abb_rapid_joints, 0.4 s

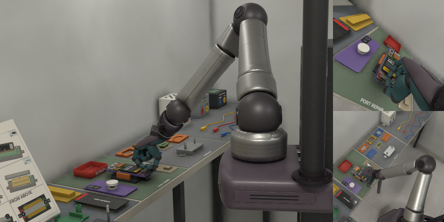R joints 85 52 45 117 38 -14 -83, 424 -291 33, 3 -1 -100, 94 -34 3, 0, tips 18 36 106, 19 57 108, 7 45 62, -10 42 56, -22 41 51. Torso joints 701. Camera 44 1336 638, 18 -95 -24, -98 -17 -4
MoveAbsJ [84.5,52.1,44.9,117.0,38.5,-14.0,-83.0], vmax, fine, tool0;
g_MoveTo 0.3;
Set_thumb [17.8,35.7,106.4];
Set_index [18.5,57.3,108.0];
Set_middle [6.6,44.9,62.5];
Set_ring [-10.4,41.9,56.1];
Set_little [-21.8,41.2,51.0];
Set_torso [701.1];

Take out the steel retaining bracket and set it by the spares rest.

MoveAbsJ [84.1,49.7,44.5,117.3,39.7,-12.5,-82.7], vmax, fine, tool0;
g_MoveTo 0.6;
Set_thumb [18.8,47.7,99.8];
Set_index [20.2,46.4,101.0];
Set_middle [6.6,44.9,62.4];
Set_ring [-10.6,42.1,55.9];
Set_little [-21.3,41.2,50.9];
